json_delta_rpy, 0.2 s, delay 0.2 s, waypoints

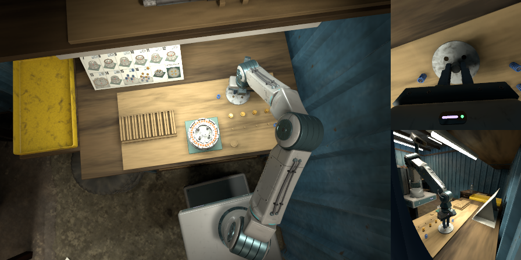R 617 -161 35, 0 0 -100, -31 -95 0, 21. Base. Camera 284 122 1128, 18 -5 -98, -23 -97 0

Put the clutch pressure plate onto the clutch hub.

{"arm": {"position": {"x": -2.8, "y": 5.1, "z": 17.3}, "rotation": {"roll": -0.1, "pitch": -0.1, "yaw": -0.2}, "grip": 0.12}}
